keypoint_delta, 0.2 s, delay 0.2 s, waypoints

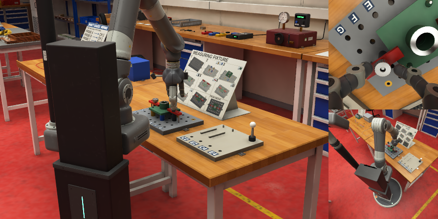R 30 576 1786, 0 100 0, 10 0 99, 35, tips 0 -30 176, 30 123 159, 0 28 178, -30 122 159. Base. Camera 674, -1 32 95, 100 3 0

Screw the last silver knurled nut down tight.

R500501500501500510499500490t500508500i500502498m500493500r500503497 B500500500
